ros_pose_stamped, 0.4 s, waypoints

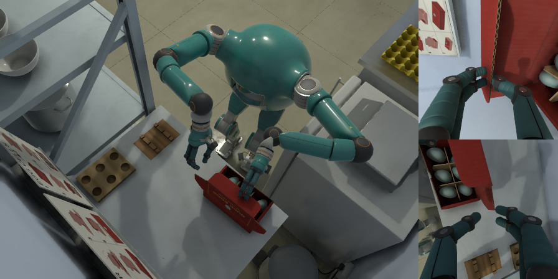R 608 60 220, 38 26 -89, 90 -31 30, 25, tips 0 -22 146, 12 21 147, -12 21 147. L 613 249 194, 97 11 -23, -23 2 -97, 0, tips 0 6 144, 12 -9 146, -12 -8 146. Base. Camera 1022 332 1376, -39 -23 -89, -56 83 4
right_pose: {position: {x: 0.6082, y: 0.0603, z: 0.2200}, orientation: {x: 0.775, y: 0.586, z: 0.236, w: 0.012}}
right_gripper: {position: 0.0253}
right_thumb: {thumb_x: 0.0000, thumb_y: -0.0218, thumb_z: 0.1457}
right_index: {index_x: 0.0115, index_y: 0.0205, index_z: 0.1468}
right_middle: {middle_x: -0.0115, middle_y: 0.0207, middle_z: 0.1466}
left_pose: {position: {x: 0.6131, y: 0.2493, z: 0.1943}, orientation: {x: -0.571, y: 0.536, z: -0.404, w: 0.473}}
left_gripper: {position: 0.0000}
left_thumb: {thumb_x: 0.0000, thumb_y: 0.0063, thumb_z: 0.1444}
left_index: {index_x: 0.0115, index_y: -0.0095, index_z: 0.1458}
left_middle: {middle_x: -0.0115, middle_y: -0.0079, middle_z: 0.1464}
base: {forward: 0.0000, left: 0.0000, turn_left: 0.000}

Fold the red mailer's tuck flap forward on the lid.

right_pose: {position: {x: 0.6095, y: 0.0603, z: 0.2192}, orientation: {x: 0.775, y: 0.586, z: 0.235, w: 0.012}}
right_gripper: {position: 0.0256}
right_thumb: {thumb_x: 0.0000, thumb_y: -0.0221, thumb_z: 0.1458}
right_index: {index_x: 0.0115, index_y: 0.0214, index_z: 0.1468}
right_middle: {middle_x: -0.0115, middle_y: 0.0210, middle_z: 0.1470}
left_pose: {position: {x: 0.6133, y: 0.2509, z: 0.2005}, orientation: {x: -0.598, y: 0.569, z: -0.355, w: 0.440}}
left_gripper: {position: 0.0001}
left_thumb: {thumb_x: 0.0000, thumb_y: 0.0070, thumb_z: 0.1441}
left_middle: {middle_x: -0.0115, middle_y: -0.0079, middle_z: 0.1465}
base: {forward: 0.0000, left: 0.0001, turn_left: 0.000}
